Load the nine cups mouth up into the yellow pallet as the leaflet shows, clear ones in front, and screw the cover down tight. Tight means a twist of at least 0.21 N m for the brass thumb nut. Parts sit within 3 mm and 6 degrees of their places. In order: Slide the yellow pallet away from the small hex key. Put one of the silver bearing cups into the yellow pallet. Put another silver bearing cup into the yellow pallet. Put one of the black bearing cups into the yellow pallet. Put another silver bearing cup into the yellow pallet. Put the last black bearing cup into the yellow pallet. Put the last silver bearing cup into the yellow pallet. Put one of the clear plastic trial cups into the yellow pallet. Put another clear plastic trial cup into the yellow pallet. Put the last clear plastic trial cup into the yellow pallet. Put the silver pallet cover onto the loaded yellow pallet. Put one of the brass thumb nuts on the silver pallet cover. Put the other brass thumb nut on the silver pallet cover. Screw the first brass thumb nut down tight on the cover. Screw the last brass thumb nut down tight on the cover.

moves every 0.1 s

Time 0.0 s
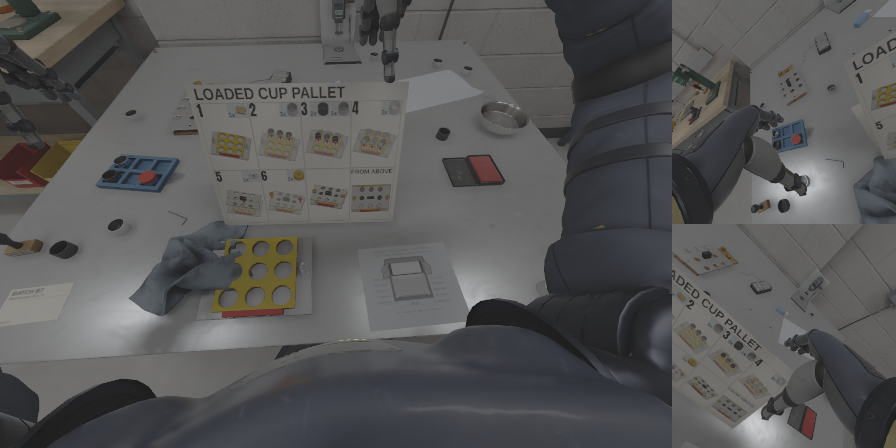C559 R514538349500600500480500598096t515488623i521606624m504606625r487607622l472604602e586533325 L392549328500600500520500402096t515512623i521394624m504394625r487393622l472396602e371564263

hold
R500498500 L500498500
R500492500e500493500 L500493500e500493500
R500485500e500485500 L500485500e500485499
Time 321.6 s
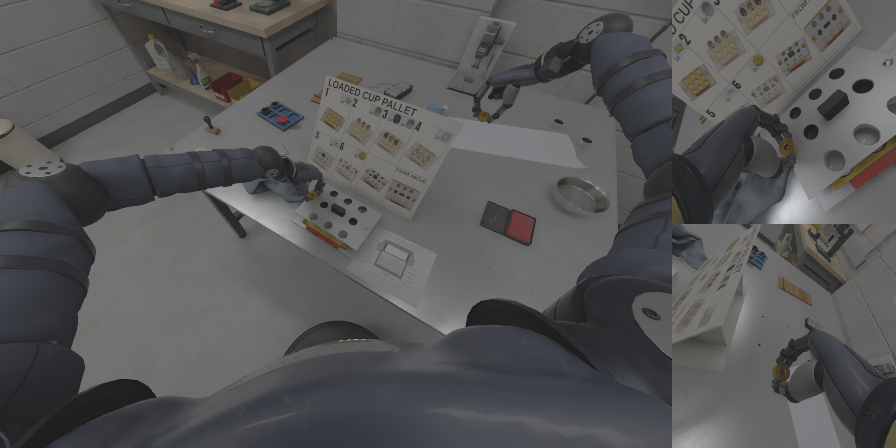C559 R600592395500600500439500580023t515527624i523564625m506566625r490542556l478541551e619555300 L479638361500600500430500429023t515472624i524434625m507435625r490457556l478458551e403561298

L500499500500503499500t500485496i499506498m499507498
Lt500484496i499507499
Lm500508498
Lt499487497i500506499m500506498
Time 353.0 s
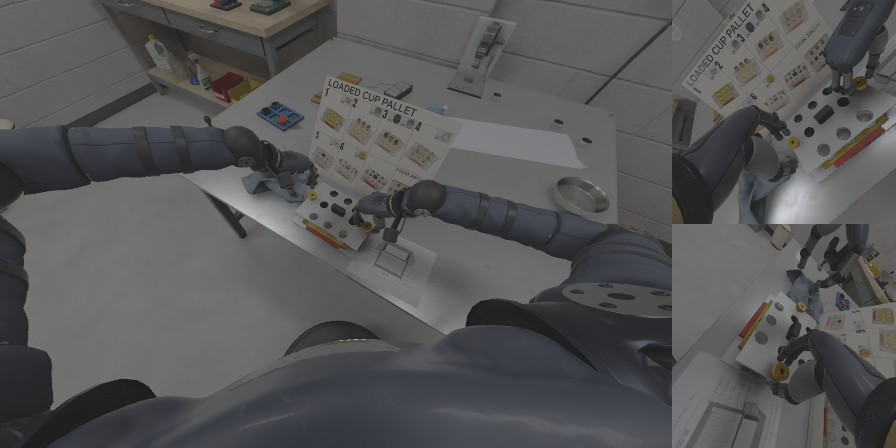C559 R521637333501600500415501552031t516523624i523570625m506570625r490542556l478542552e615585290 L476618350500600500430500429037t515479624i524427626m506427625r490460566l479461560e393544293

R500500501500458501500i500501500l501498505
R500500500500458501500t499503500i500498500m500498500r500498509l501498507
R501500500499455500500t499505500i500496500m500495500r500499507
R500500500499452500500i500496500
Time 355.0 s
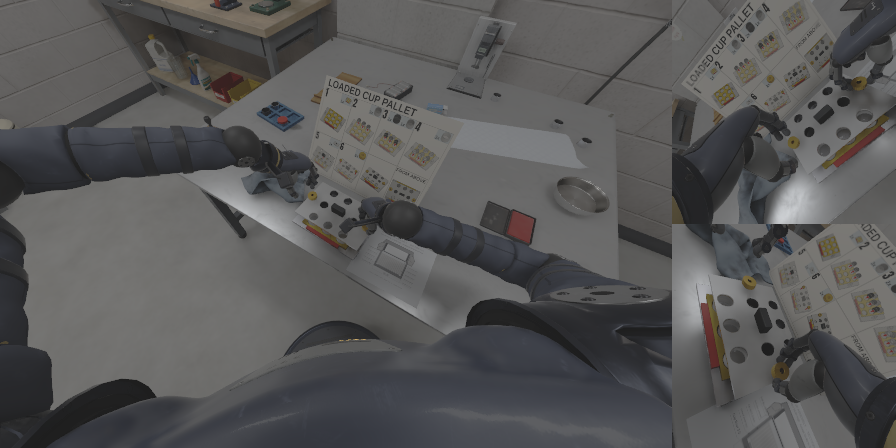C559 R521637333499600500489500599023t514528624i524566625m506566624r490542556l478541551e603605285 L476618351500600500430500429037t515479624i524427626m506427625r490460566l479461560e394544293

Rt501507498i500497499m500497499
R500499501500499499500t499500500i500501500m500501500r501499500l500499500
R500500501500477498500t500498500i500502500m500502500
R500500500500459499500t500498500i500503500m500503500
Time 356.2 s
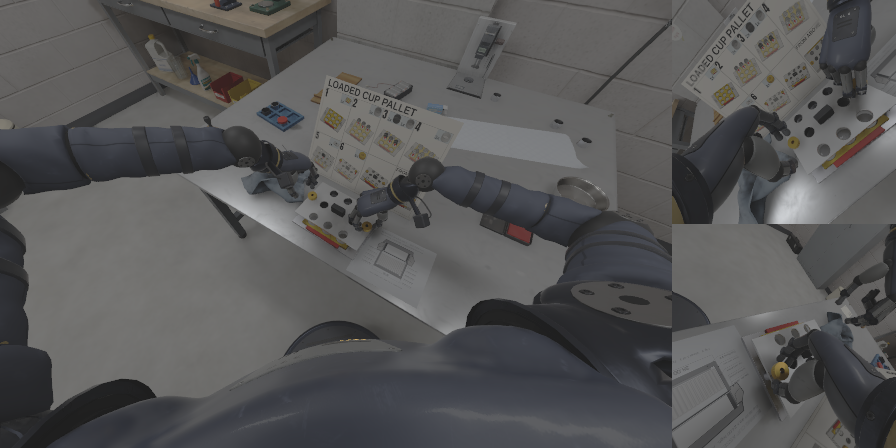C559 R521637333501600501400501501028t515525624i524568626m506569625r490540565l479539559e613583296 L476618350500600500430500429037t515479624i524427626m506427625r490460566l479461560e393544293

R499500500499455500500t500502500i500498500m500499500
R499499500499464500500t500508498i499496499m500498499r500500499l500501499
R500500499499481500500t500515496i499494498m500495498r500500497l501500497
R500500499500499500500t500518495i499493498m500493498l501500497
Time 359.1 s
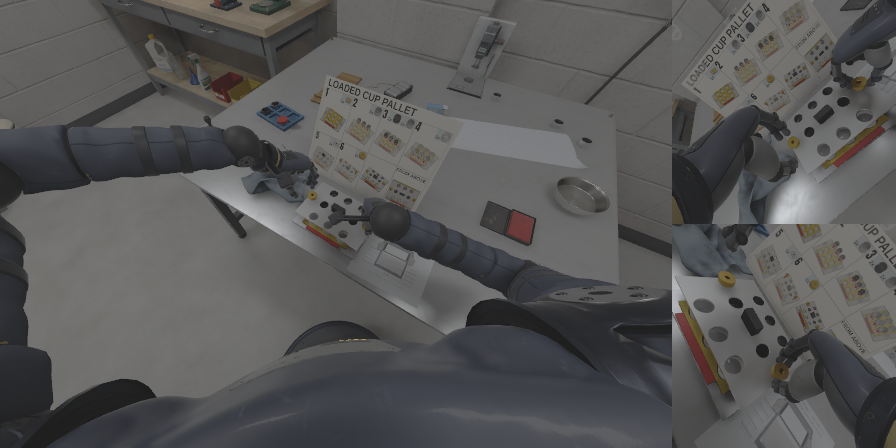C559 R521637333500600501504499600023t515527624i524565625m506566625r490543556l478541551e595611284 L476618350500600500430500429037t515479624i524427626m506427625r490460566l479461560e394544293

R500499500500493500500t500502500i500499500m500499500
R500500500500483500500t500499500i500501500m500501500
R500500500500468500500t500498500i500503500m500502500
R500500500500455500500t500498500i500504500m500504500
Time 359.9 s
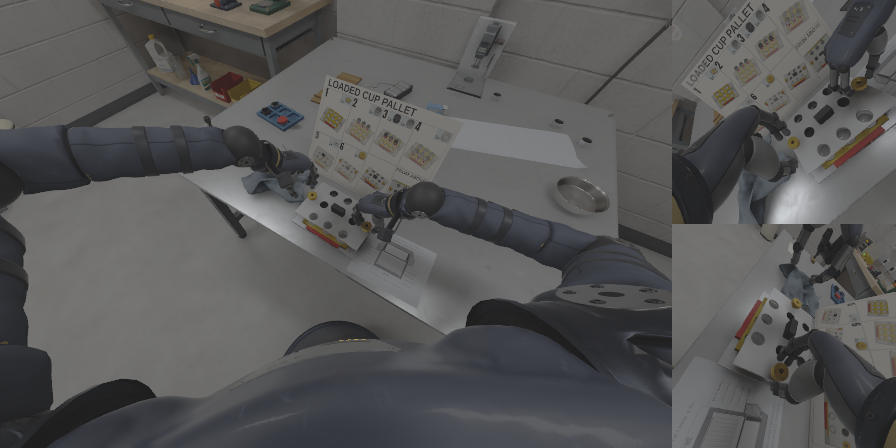C559 R521637333502600500419501558032t515523625i524570625m506570625r490543557l478541551e614589288 L476618350500600500430500429037t515479624i524427626m506427625r490460566l479461560e393544293

R501500500500454501500r500499504l501498505
R501500500500454501500t500506499i500495500m500496500r500498508l501499507
R500500500499451501500
R499500499499451500500t500505500m500496500
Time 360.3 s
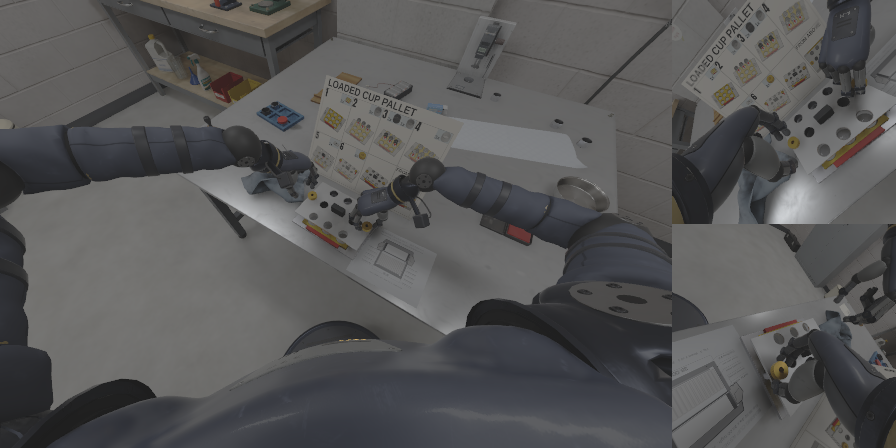C559 R521637333500600501400501493026t515527624i524568626m506568625r490541565l479539558e612584296 L476618350500600500430500429037t515479624i524427626m506427625r490460566l479461560e393544293

R499500499499459500500t500502500i500499500m500501500r500500501
R499500499499471500500t501508498i499496499m500499499r500500498l500501499
R500500499500489500500t501515496i499494498m500495498r500500497l501500497
R500500499500507500500t501516495i499493498r500500497l501500497
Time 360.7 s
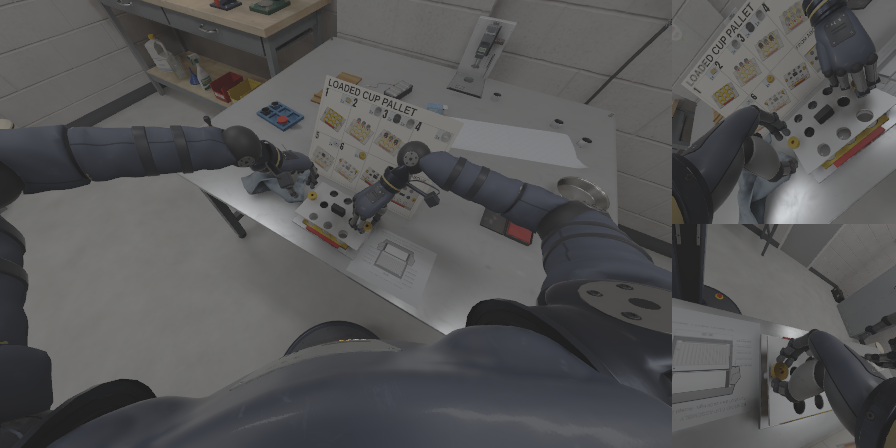C559 R521637333500600501412500453024t516528624i523566625m506567624r490540564l479539558e605586302 L476618350500600500430500429037t515479624i524427626m506427625r490460566l479461560e394544293

R500500499500529500500t500517495i499492498m500493498r500500497l501500497
R500500500500544500500r500500497
R499499500500548500500r500500497l500500498
R499499500500546501500r500500497l500500498e515502477
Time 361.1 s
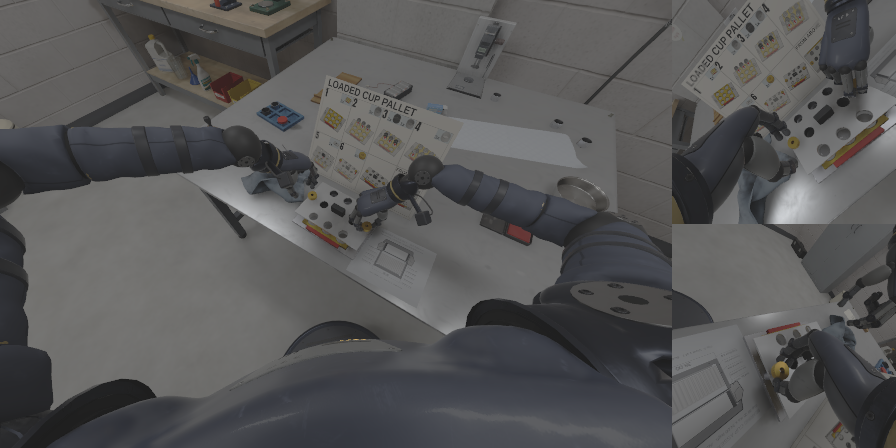C559 R521637333501600500400501496022t514529624i524566625m506566624r490540561l479539555e613584295 L476618351500600500430500429037t515479624i524427626m506427625r490460566l479461560e393544293

R499499500500545501500t502515496l500501498e507513477
R499499500500545501500i499493498m500495498r500501497l500501498
R499500500500547500500t502514496i499494498l500501498
R499500501500550500500t502513497i499495499m500496499
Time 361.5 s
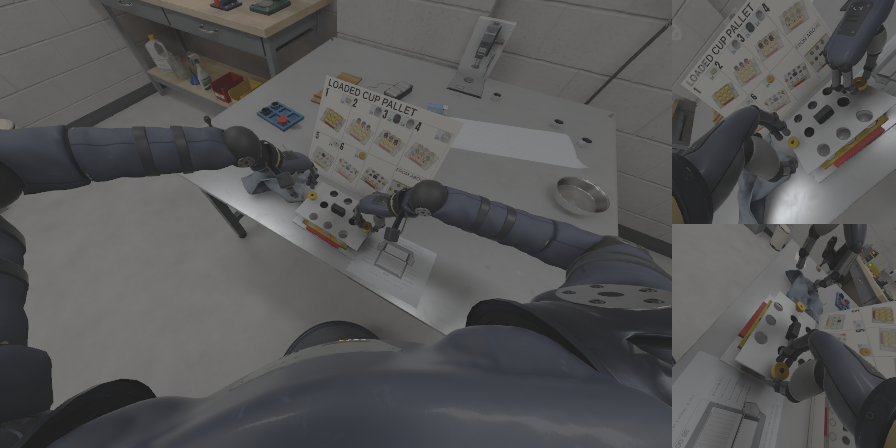C559 R521637333500600500425500566022t514528624i524565625m507566624r490541557l479540552e614591287 L476618350500600500430500429037t515479624i524427626m506427625r490460566l479461560e393544293

R499499501500552500500t503512497r500501499l500501499
R500499501500551500500
R500500501500545499500t503511497i499496499r499501499
R500499501500535499500t502508498i500497499m500497499
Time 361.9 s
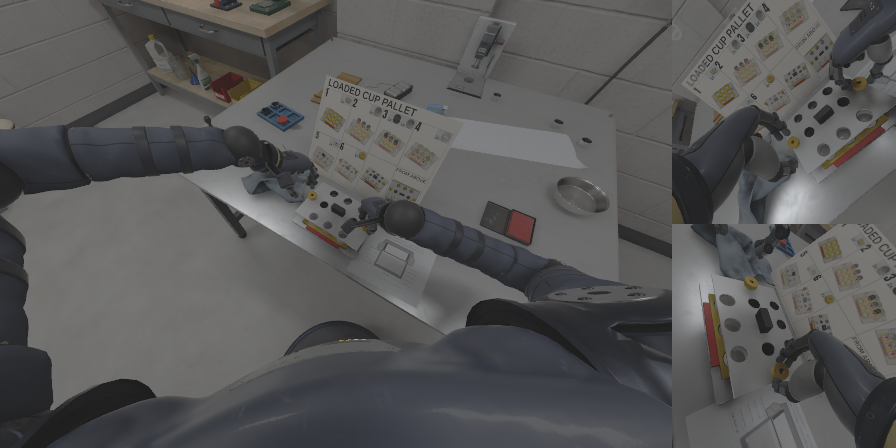C559 R521637333499600500486500599023t515528624i524566625m507566625r490542556l478541551e600608283 L476618350500600500430500429037t515479624i524427626m506427625r490460566l479461560e394544293

R500499501500514499500t500503500i500499500m500499500r501500500
R500500501500492499500t499500500i500501500m500501500r501500500
R500500500500471499500t500499500i500503500m500503500
R500501500500456499500t500498499i500504500m500504500
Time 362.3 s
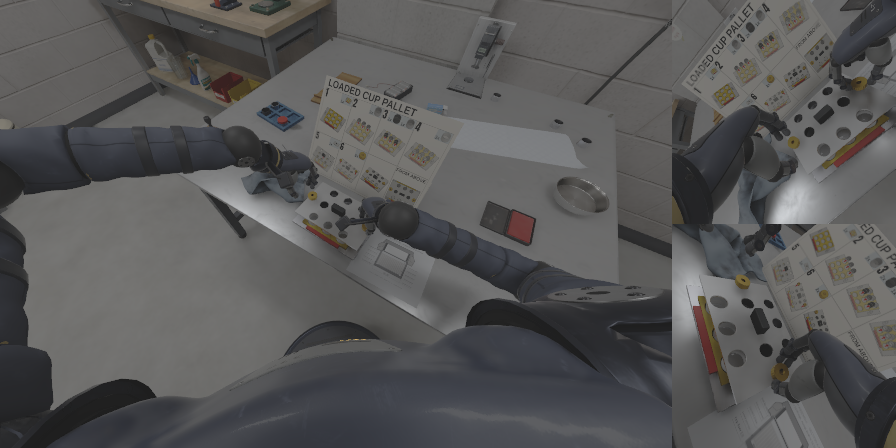C559 R521637333499600501481499598027t515525625i524567625m507567625r491542556l478541551e601607283 L476618351500600500430500429037t515479624i524427626m506427625r490460566l479461560e394544293

R501501500500449499500t500498499i500504500m500504500
R501501500499448499500m500501500
R501500500499450500500t500498500r499499502l500499501
R500500500500452501500m500500501r499499504l500499504
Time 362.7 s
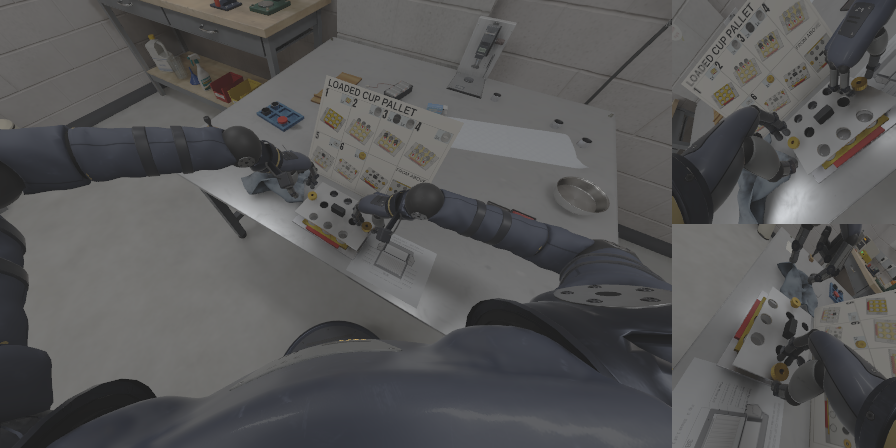C559 R521637333501600500420501560032t515523624i524570625m507570625r491542557l478541551e614590287 L476618350500600500430500429037t515479624i524427626m506427625r490460566l479461560e393544293

R501499500500454501500m500501500l500499503
R501500500499454500500t500504500i500496500m500496500r500499508l501499507
R500500500499452500500i500495500m500495500
R499500500499451501500
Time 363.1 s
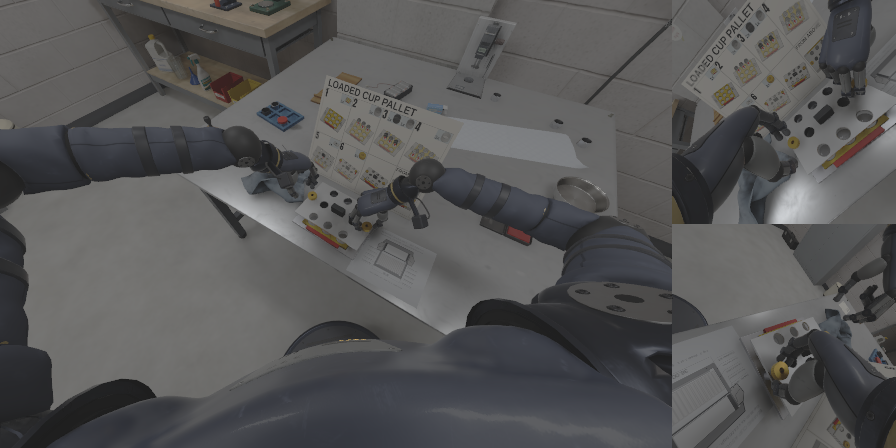C559 R521637333501600501400501496027t515525624i524568625m507567625r490540565l479539558e612585296 L476618350500600500430500429037t515479624i524427626m506427625r490460566l479461560e393544293

R499499500499457501500t500499500i500499500m499500500
R500500499499468500500t501506499i499497499m500498499r500500499l500500499
R500500499500487500500t501513497i499494498m500495497r500500497l500500497
R500500500500506500500t501513497i499494498m500494498
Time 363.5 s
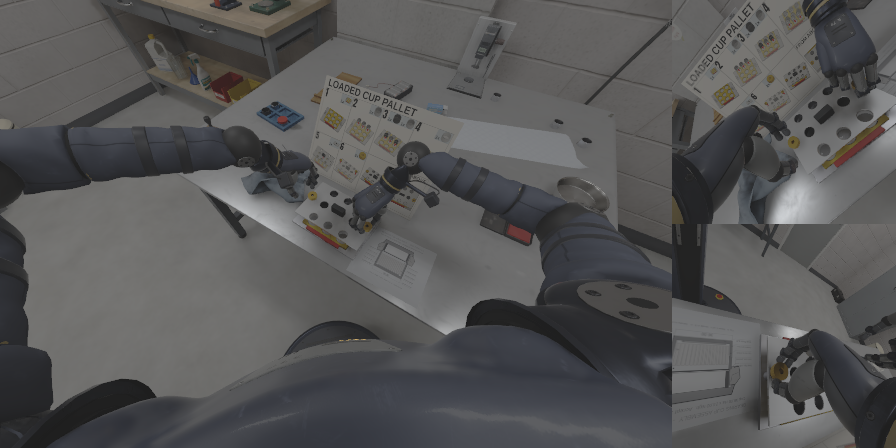C559 R521637333500600500412500452024t515527624i523566625m506565625r490540565l479539558e605587302 L476618350500600500430500429037t515479624i524427626m506427625r490460566l479461560e394544293

R500500500500527500500t500509498i500495499m500496499r500500497l501500497
R500500500500543500500t501510498i499494499m500495499r500500497
R500499500500548500500l501501498
R500499499500546500500t502512497i499493498m499494498r500500497l500500498e516501477
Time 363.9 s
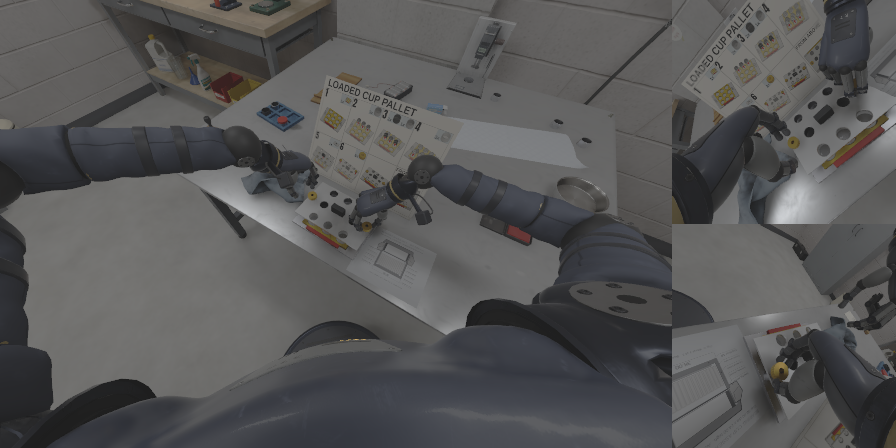C559 R521637333501600500400500503023t514527624i524566625m507565625r490540561l479540555e613585295 L476618351500600500430500429037t515479624i524427626m506427625r490460566l479461560e393544294

R500500500500545501500t502513497l500500498e508512476
R500500500500545501500t502515496i499492498m499493498r500501497l500500498
R500500500500547500500t502514496l500501498
R500500500500550500500t502513497m500494498r500501498
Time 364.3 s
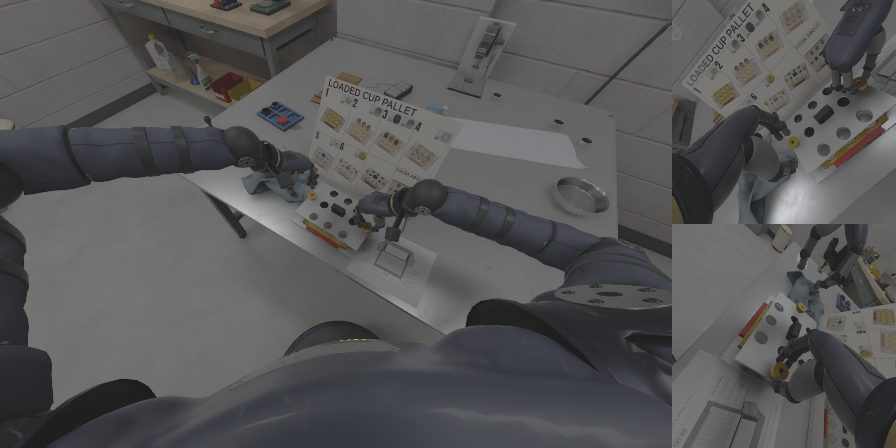C559 R521638333500600500423500564022t514528624i524565625m506565625r490540558l479540552e614592286 L476618351500600500430500429037t515479624i524427626m506427625r490460566l479461560e393544293

R500500500500552500500t502512497i499493498r500501498l500501499
R500500500500551500500t502511497i499494498m500495498l500501499
R500499500500545499500t502510498i499495499r499501499
R500499500500537499500t502509498m500496499r499502499
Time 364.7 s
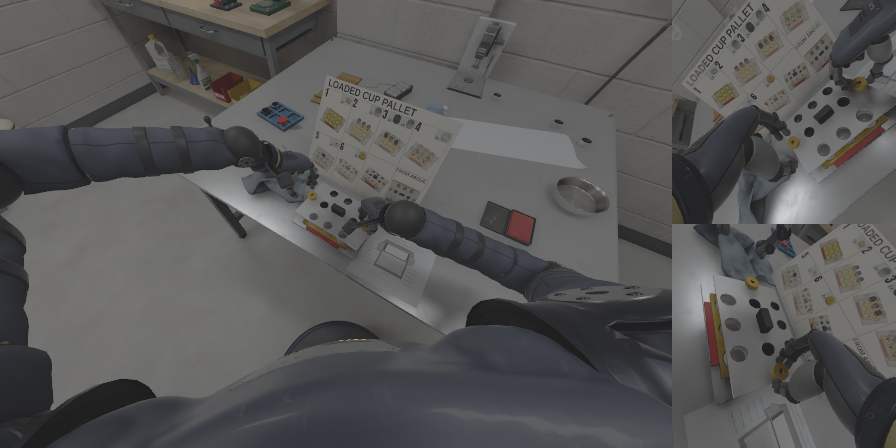C559 R521637333499600500485499599023t514527624i524565625m506564625r490541556l478542551e600608282 L476618350500600500430500429037t515479624i524427626m506427625r490460566l479461560e394544293

R500500500500522499500
R500500500499509499500t502509498i499496499m500497499
R500500500499502499500t502508498
Rt502505499i500498499m500499499r500500501l500500501
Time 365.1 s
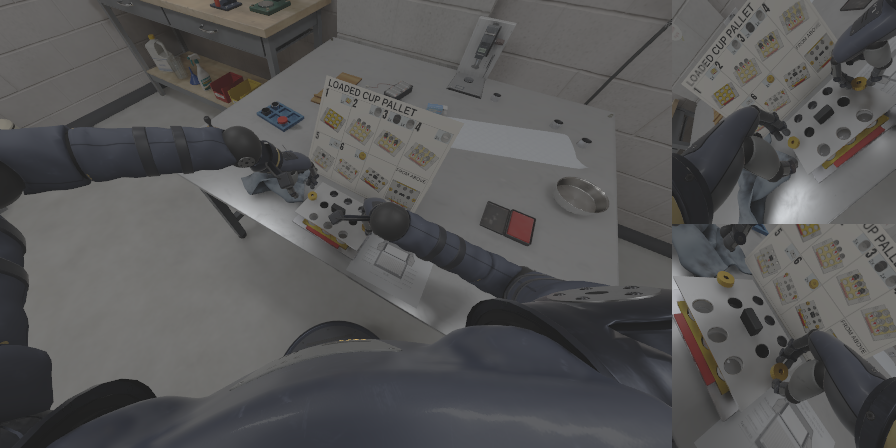C559 R521637333499600500505500600023t515527624i524565625m506564625r490543556l478542551e593613282 L476618350500600500430500429037t515479624i524427626m506427625r490460566l479461560e394544293

Rt501504499r500499502l501499502
Rt501505499r500499503
R500500500500497500500t501503500i500499500m500499500r500500501l500500501
R500500500500490500500t500501500r500501498l500501499
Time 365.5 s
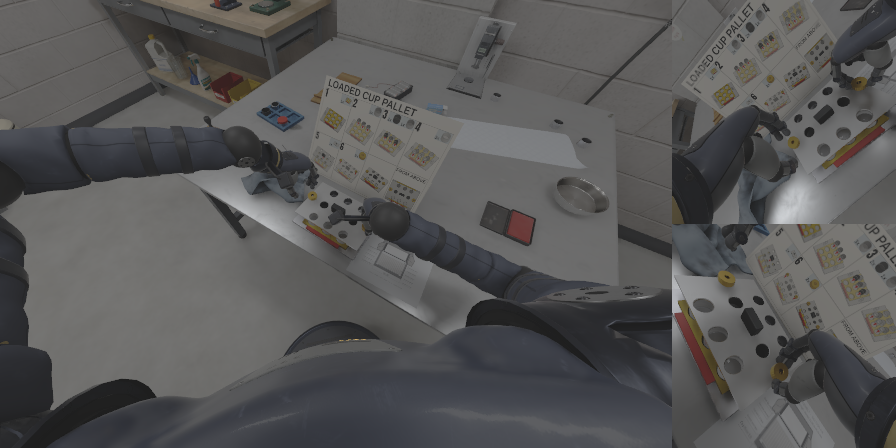C559 R521637333500600500503500600024t515526624i524565625m506565625r490542558l478541553e594613282 L476618350500600500430500429037t515479624i524427626m506427625r490460566l479461560e394544293

R500500500500479500500t500499500i500501500m500501500r500500498
R500500500500464500500t500497500i500503500m500503500r500500498l500500499
R500500500500453500500t500496500i500504500m500504500
R500500499500449500500
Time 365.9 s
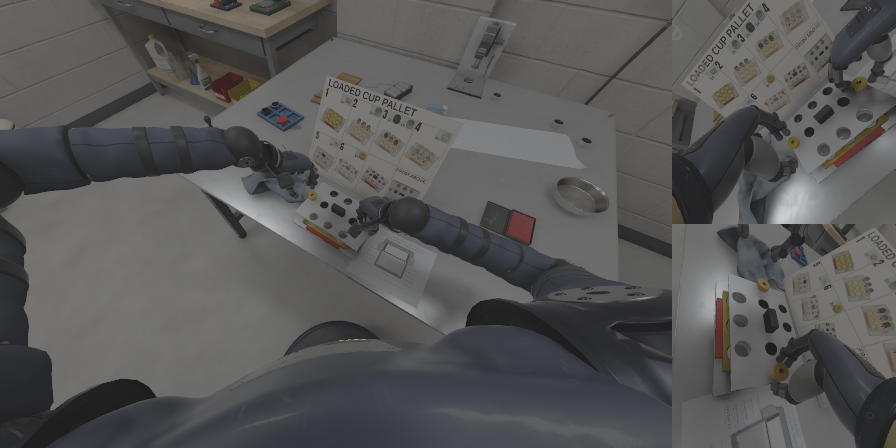C559 R521638333501600500465500594029t515524624i524567625m506567625r490542556l478542552e607602283 L476618350500600500430500429037t515479624i524427626m506427625r490460566l479461560e394544293

R500500499500450500500t500499500i500503500m500503500r500500503l500500501
R500499500500451501500t500501500r500499504l501498505
R500499501500453501500r500497505l501499503
R500499501500454501500r500499505l501498504
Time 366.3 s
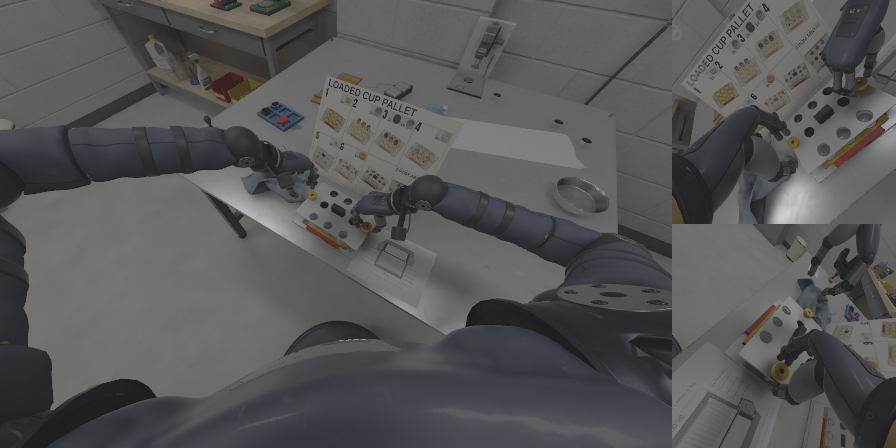C559 R521638333501600500408501539033t515523625i524571625m506570625r490541560l478540555e614588289 L476618350500600500430500429037t515479624i524427626m506427625r490460566l479461560e394544293

R500499501499453501500t500506500i500495500m500495500r500499506l501499505
R500499501499451501500
R499500500500453501500i500495500
R499500499500461500500t500504499
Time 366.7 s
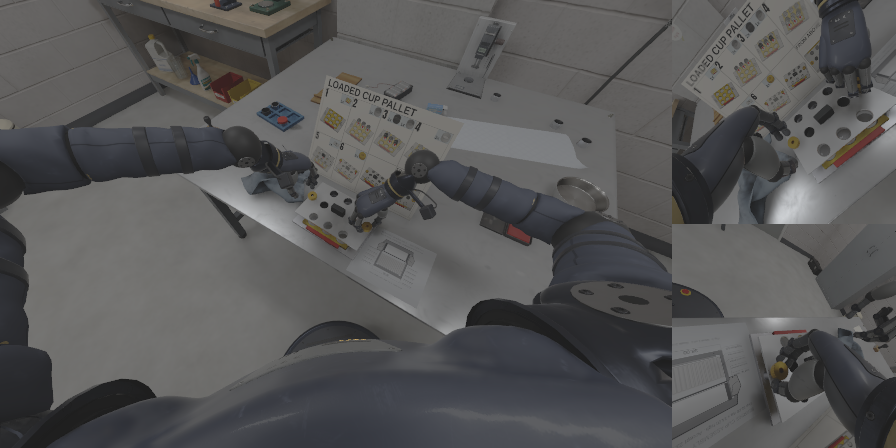C559 R521638333500600501404500471025t516526625i524567626m506566625r490540566l479539560e608587299 L476618350500600500430500429037t515479624i524427626m506427625r490460566l479461560e394544293

R500499499499476500500t500511497i499496499m500497499r500500498l500500498
R500500499499494500500t500516495i499494498m500495497r500500497
R500500499500514500500t500513496i499495498m500495498r500500497l501500497
R500500499500534500500t500514496i499494498m500494498r500500497l501501497
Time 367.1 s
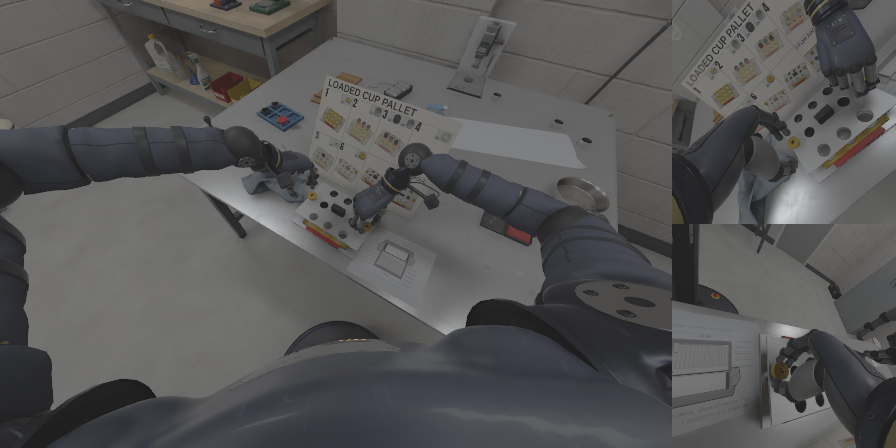C559 R521638333500600500410500456023t515528624i524566625m506566625r490540564l479539558e606587300 L476618350500600500430500429037t515479624i524427626m506427625r490460566l479461560e394544293

R499499499500545500500t502515496i499493498m500493498r500500497
R499499500500548500500t503516496m500492498r500500497l500500498
R499499500500547501500i498493498r500500497l500500498
R499499500500545501500l500500498
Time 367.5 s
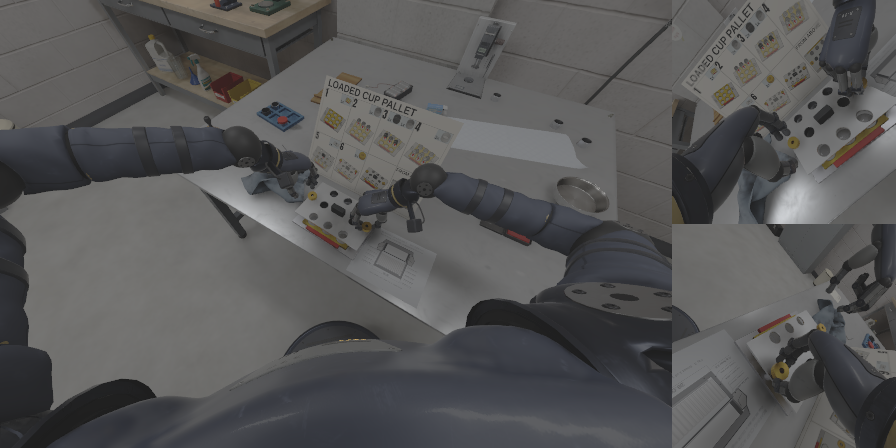C559 R521638333501600500402501518022t514528624i524565625m506565625r490540560l479540555e614586291 L476618350500600500430500429037t515479624i524427626m506427625r490460566l479461560e393544293

R499499500500546500500t503514496i499494499m500494498r500501497l500501498
R499500500500548500500t503513497i499495499m500495498l500501498
R499499500501550500500t503512497i499496499
R499499501501552500500t503510497m500496498r500501499l500501499
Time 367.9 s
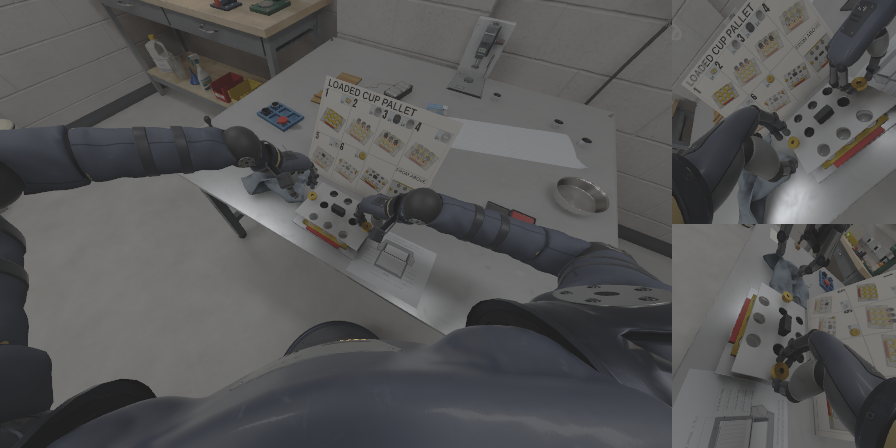C559 R521638333500600499435500576023t514528624i524565625m506565625r490540557l478541552e611595285 L476618350500600500430500429037t515479624i524427626m506427625r490460566l479461560e393544293

R500499501500549500500t503509498i500497499l500501499
R500499501500542499500m500497499r500501499
R499499500500529499500t501506499i500498500m500498500
R499499500500508499500t500501500i499500500m500499500r500499500
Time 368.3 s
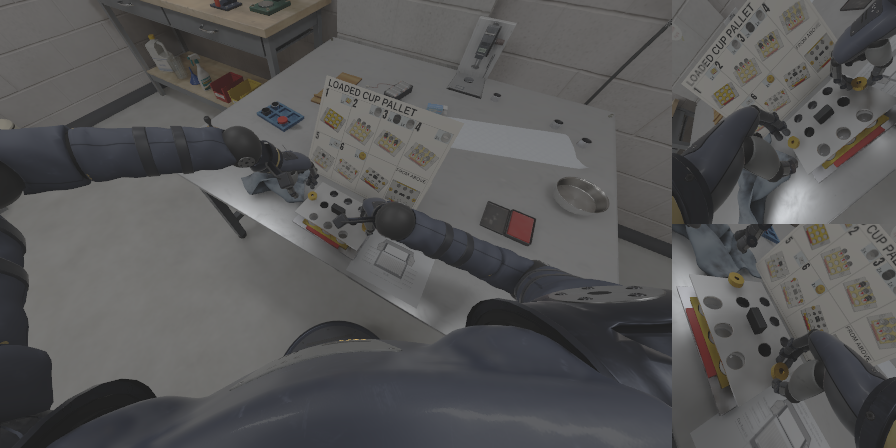C559 R521637333499600500499500600024t514527624i524566625m506566625r490542556l478542551e597610283 L476618350500600500430500429037t515479624i524427626m506427625r490460566l479461560e394544293

R500500501500486499500t500499500i499501500m500501500r500499501l500499501
R500500501500466499500t500498500i500503500m500502500
R500500500500454499500t500497500i500504500m500504500
R501500500500449500500i500503500
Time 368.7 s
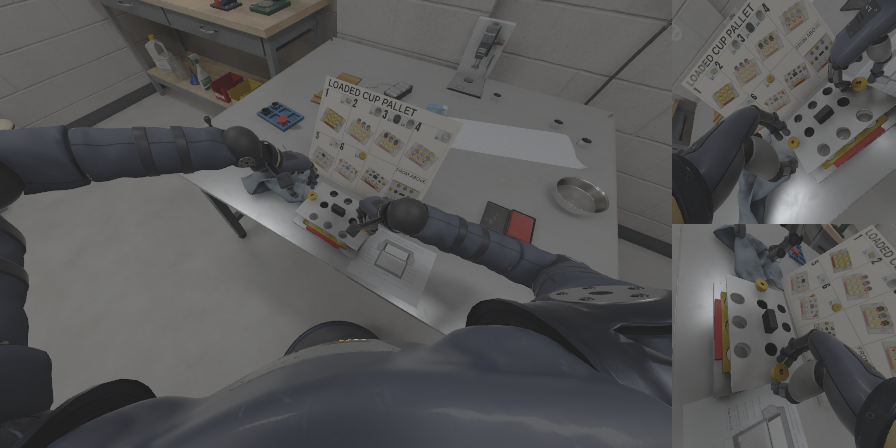C559 R521638333500600500468500595028t515524625i524568625m506567625r491540557l478541552e607601285 L476618351500600500430500429037t515479624i524427626m506427625r490460566l479461560e394544293

R501501499500449500500r500500501l501500501
R501500500500451500500m500501500r500500504l501498502
R500499501500452501500i500501500m500501500r500499504l501499505
R500499501500453501500r500500506
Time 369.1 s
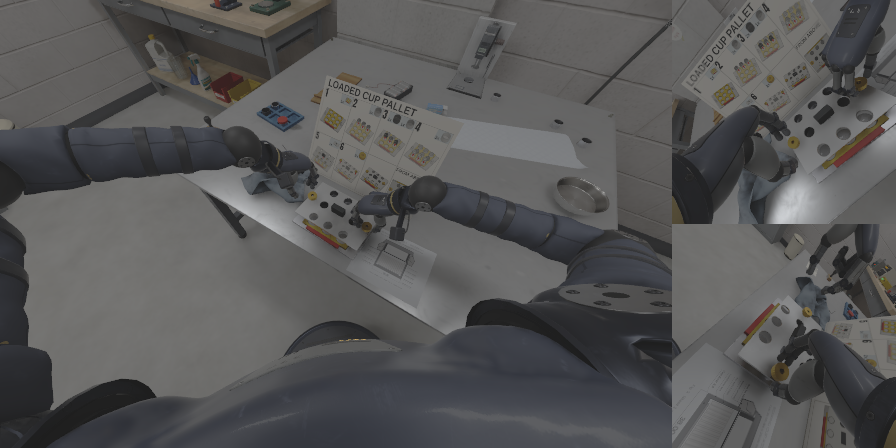C559 R521638333501600500409501541032t515523625i523570625m506570625r491540561l479539555e615587290 L476618350500600500430500429037t515479624i524427626m506427625r490460566l479461560e394544293

R501500501500453501500t500506500i500496500m500495500r499500506l500500505
R501500500499451500500
R499500500499452500500i500496500
R499499500499460501500t501503499i500499500m500499499
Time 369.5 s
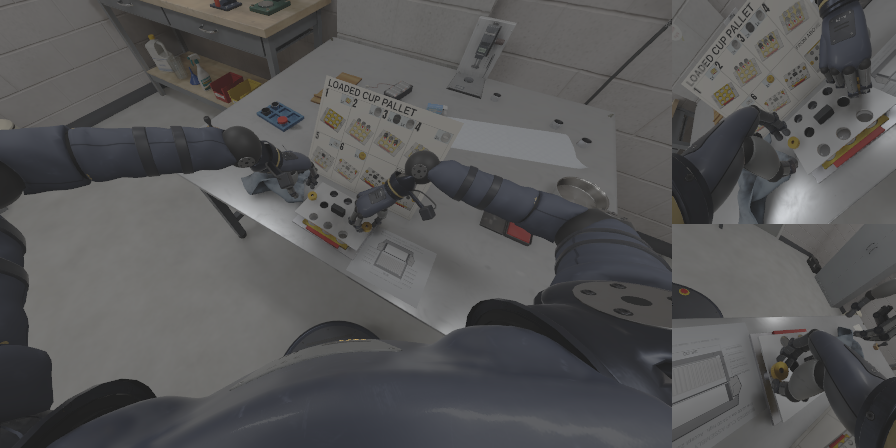C559 R521638333500600501404501473025t515527625i524567625m506567626r490540566l479539559e609585299 L476618350500600500430500429037t515479624i524427626m506427625r490460566l479461560e393544293

R499499499500474501500t501510497i500497499m500497498r500501498l500500498
R500500499500493500500t501515495i499495498m500495497r500500497l501500497
R500500499500512499500i499494498m500495498
R500499499500532500500t500515495m500494498r500500497l501501497
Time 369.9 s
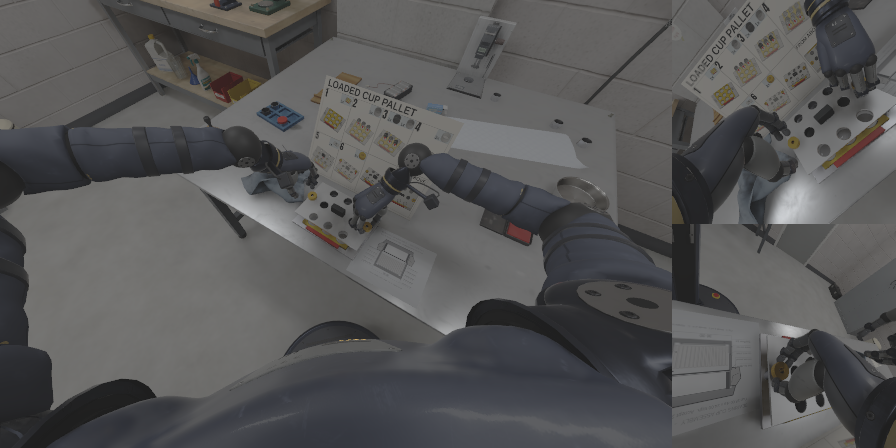C559 R521638333500600500411500455023t516528624i523567625m506566624r490540564l479539557e606586301 L476618350500600500430500429037t515479624i524427626m506427625r490460566l479461560e393544293

R500499500500545500500t500513497m500495499r500500497
R499499500500548500500t501514496l500500498
R499499500500546501500t501515496i499494499m500494498r500500497l500500498e513506476
R499499500500546501500
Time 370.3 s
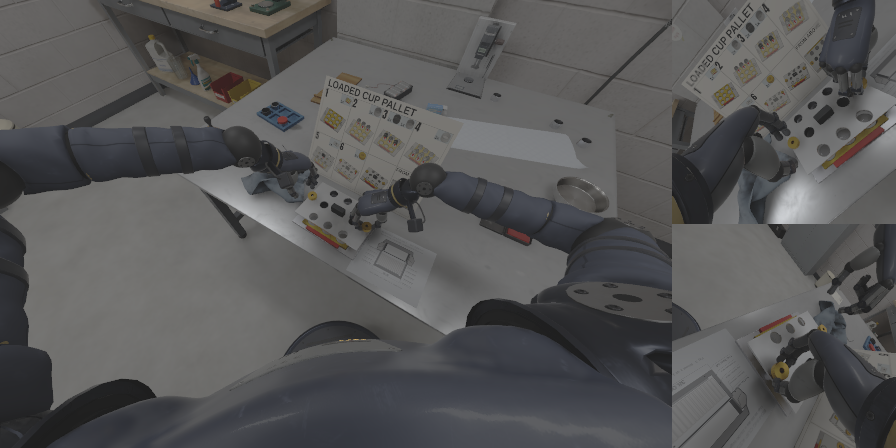C559 R521638333500600500403500524022t514528624i523566625m506566625r490540561l479540554e614586292 L476618351500600500430500429037t515479624i524427626m506427625r490460566l479461560e393544293

R499499500500546500500r500501497l500501498e498521481
R499499500500548500500
R499499501500550500500t502514496i499495498r500501498l500501498
R500499501500552500500
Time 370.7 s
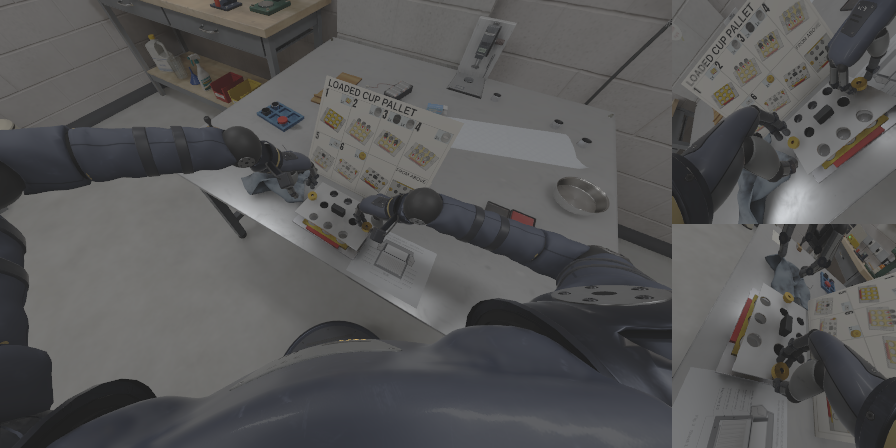C559 R521638333500600499441500581022t514528624i523566625m506566625r490541558l478541552e611597284 L476618350500600500430500429037t515479624i524427626m506427625r490460566l479461560e393544293

R500499501501550500500
R500499501501543499500r500501499l500501499
R500499501500533499500
R500499501499518499500t502516496r500501499
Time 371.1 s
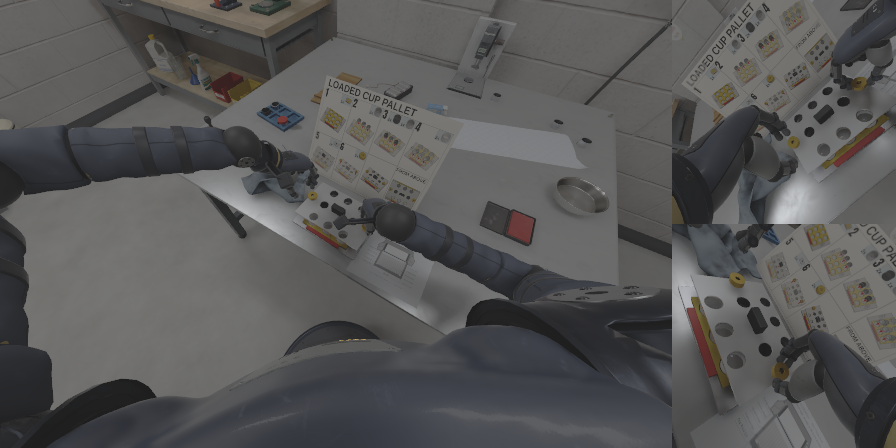C559 R521638333499600501499499600023t514528624i523566624m506565624r490542556l478542551e596612282 L476618350500600500430500429037t515479624i524427626m506427625r490460566l479461560e394544293

hold
hold
R500499501500493499500t503514496m500495498r500501500
R500500501500484499500t501506498i500498499m500498499
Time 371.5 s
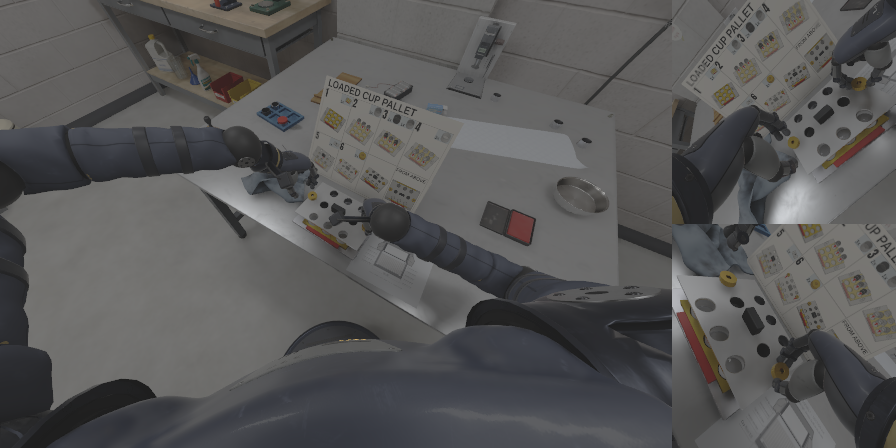C559 R521638333499600500501500600023t515528624i523566624m506565624r490542556l478542551e595612282 L476618350500600500430500429037t515479624i524427626m506427625r490460566l479461560e394544293

R500500501500469499500t499500500i500501500m500501500r500499500
R500500501500455499500t499498500i500502500m500502500r500499500
R500500500500449500500t499498500i500503500m500503500
R501500500500448500500t499498500m500503500
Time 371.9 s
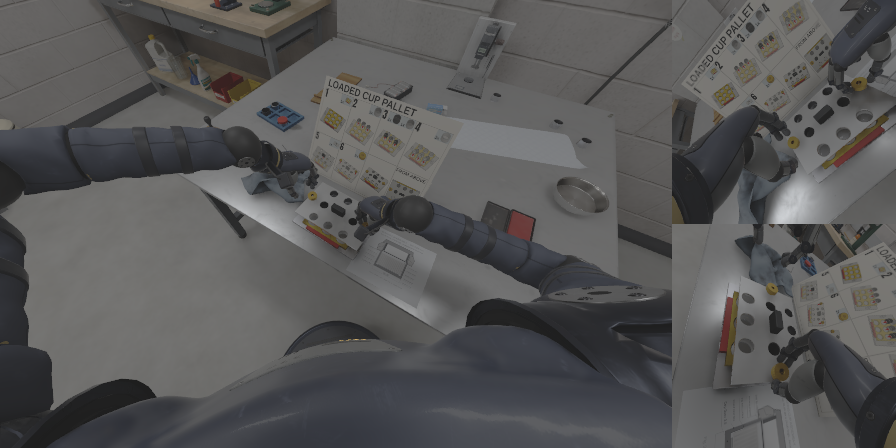C559 R521638333500600500447500585028t515525624i523568624m506567624r490542556l478542550e609599284 L476618350500600500430500429037t515479624i524427626m506427625r490460566l479461560e394545293

R501500500499450500500i500500501m500502500
R501500501499452500500t500498500i500500501r500499502l500499501
R501500501500452501500i500501501m500501501r500499506l501498505
R501500501500452501500t501505500i500497500m500498501r500499510l501497509
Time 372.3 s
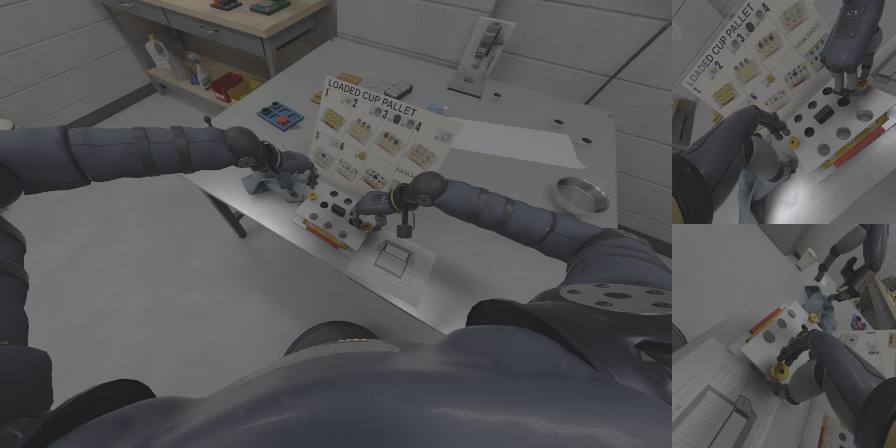C559 R521638333501600500404501529031t514523624i523569625m506569625r490541558l478541552e614587291 L476618350500600500430500429037t515479624i524427626m506427625r490460566l479461560e394544293

R500499500500451500500m500496501
R499499500499450500500t501502500i500499500m500499500
R499499500499457501500t501506498i500497499m500498499r499500500l500501500
R499499500499468501500t500512496i499494498m500495497r500500497l501500497
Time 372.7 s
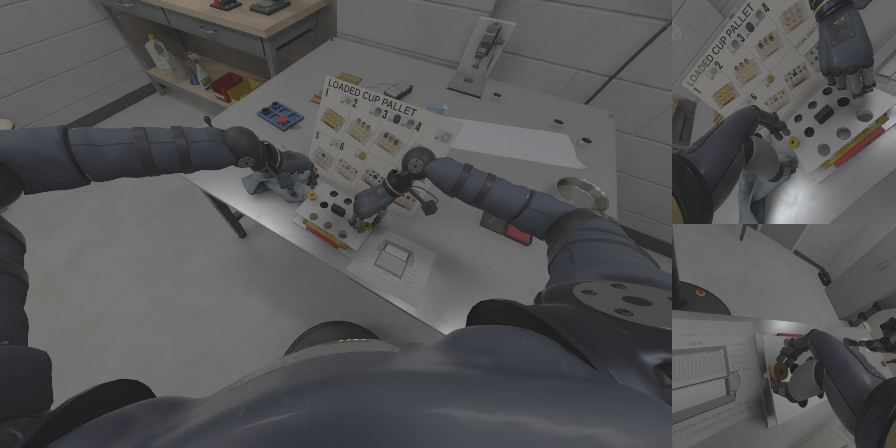C559 R521638333500600501408500462026t516526624i523567625m506567625r490540566l479539559e607587300 L476618350500600500430500429037t515479624i524427626m506427625r490460566l479461560e394544293

R500500499500487500500t501517495i499492498m500493497l501500497
R500499499500505500500r500500497l501500497
R500499499500526500500r500500497l501500498
R500499500499543500500r500500497l500500498
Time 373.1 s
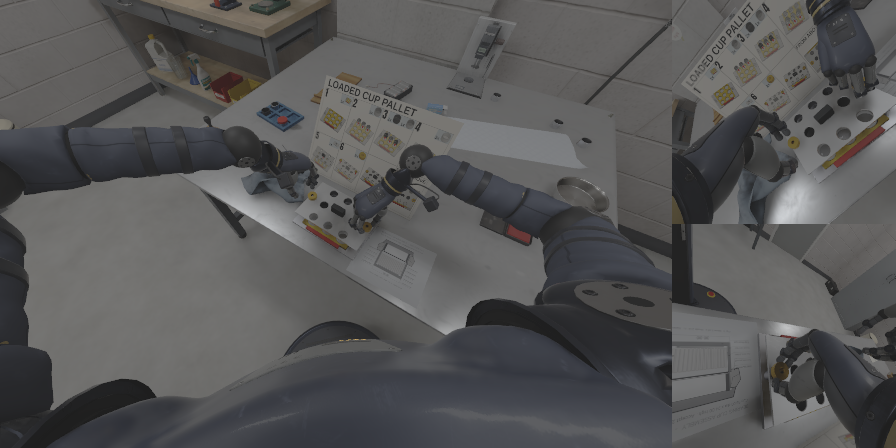C559 R521638333500600501406500466023t515528624i523566625m506566624r490540562l479539556e607587299 L476618350500600500430500429037t515479624i524427626m506427625r490460566l479461560e394544293

R500499500499548500500r500500497l500500498
R499499500500547500500r500500497l500500498e516501477
R499499500500546500500e509512476
R499499500500546501500i499493498r500501498l500501498
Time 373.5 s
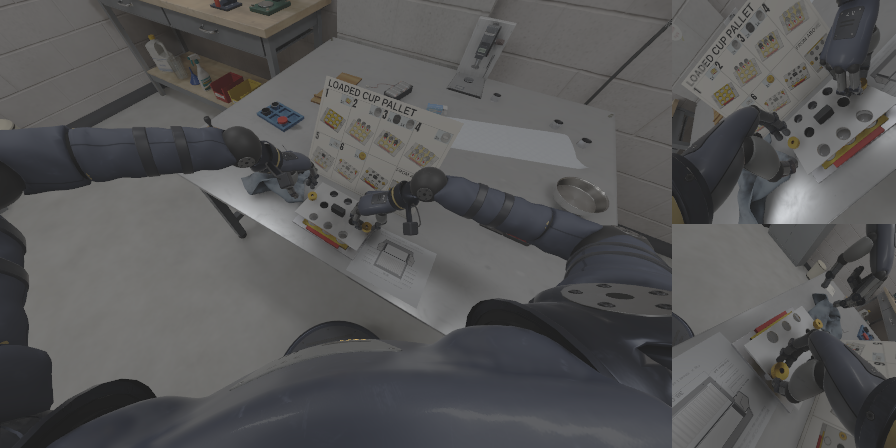C559 R521638333501600500404501526023t515528624i524566625m506566624r490540559l479539553e614588289 L476618350500600500430500429037t515479624i524427626m506427625r490460566l479461560e393545293

R499499500500548500500
R499499500500550500500
R499499501500552500500t503515496r499501498l500501499
R500499501500552500500
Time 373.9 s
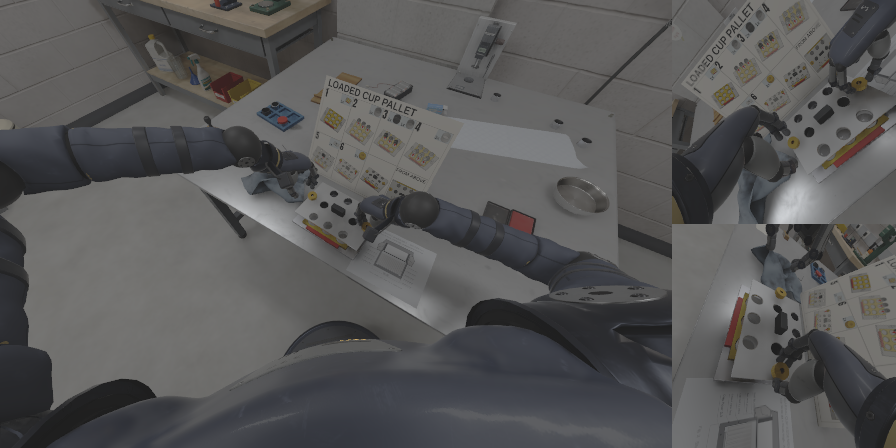C559 R521638333499600500452500588022t514528624i524565625m506566624r490541557l479540552e608600283 L476618350500600500430500429037t515479624i524427626m506427625r490460566l479461560e393544293

R500499501500546499500
R500499501500536499500t502513497i499495499m500496499r500501500l500501500
R500499501500516499500t501505499i500498500m500499500l500501500
R500500501500495499500t500499500i500501500m500501500r500500501l500499500
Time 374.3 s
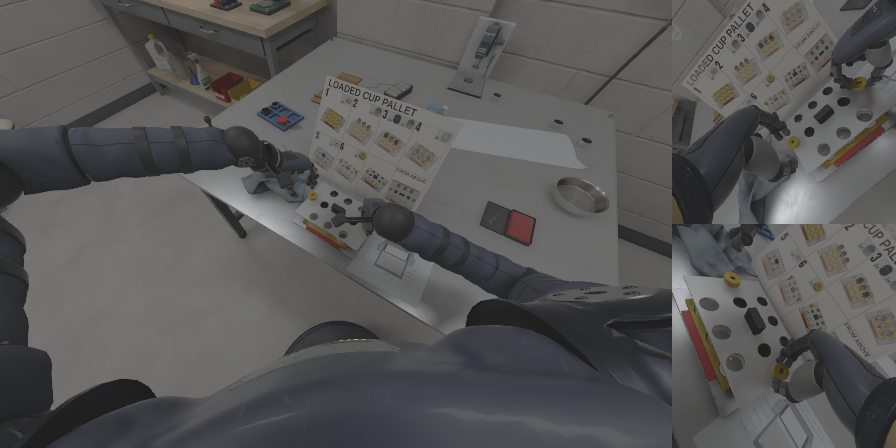C559 R521638333498600500500500600023t514528624i524565625m506566624r490542556l478542551e595612281 L476618350500600500430500429037t515479624i524427626m506427625r490460566l479461560e394544293

R500500501500473498500t500498500i500502500m500502500r500499500l500499500
R500500500500457498500t500498500i500504500m500503500
R501500500500449499500i500503500
R501501499499448500500
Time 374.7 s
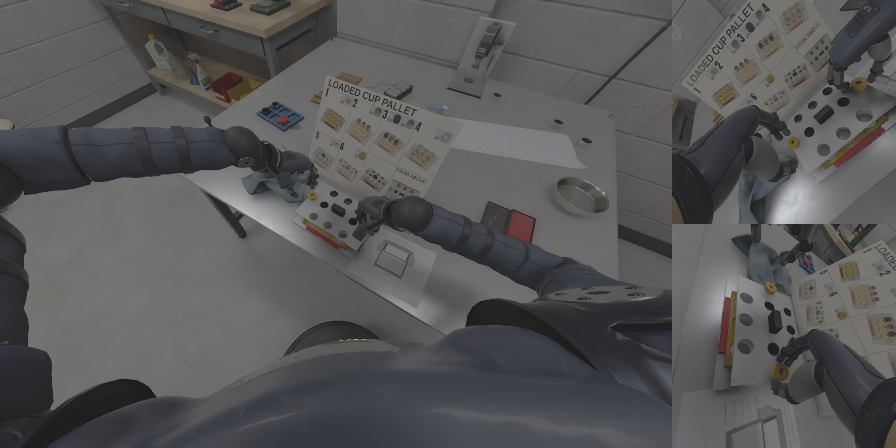C559 R521638333501600501448500585029t515524624i524569625m506569625r490541557l478541551e608600283 L476618350500600500430500429037t515479624i524427626m506427625r490460566l479461560e394544293

R501501499499450500500
R501500500500452501500
R501500501500452501500t500499500r500500503l500500503
R501500501499452500500t500504500i500498500m500498501r500499510l501498509
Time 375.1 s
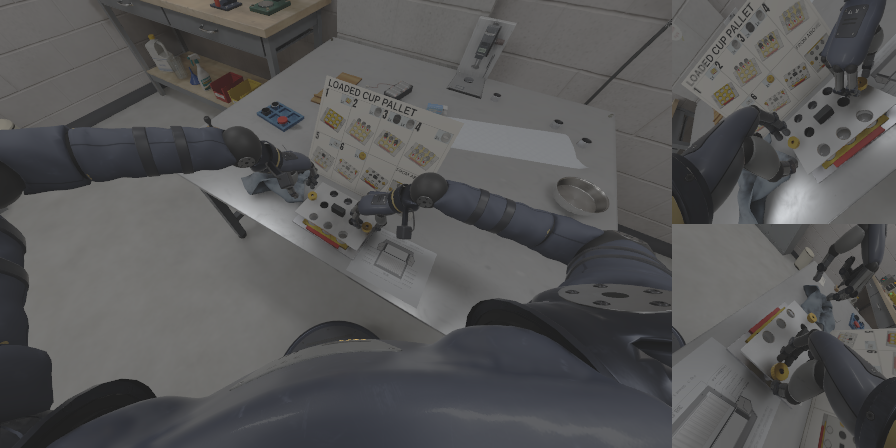C559 R521638333501600501405500530030t515524624i524569625m506569625r490541557l478541552e614587290 L476618350500600500430500429037t515479624i524427626m506427625r490460566l479461560e394544293

R500500500499451500500i500499500m500500501r500499509l501498508
R499500500499450500500t501509498i500497499m500498499r500500504l501499503
R499500500499457501500t500501500i500499500m500499500r500500501l500500501
R499499499499467501500t500506499i500498500m500496499
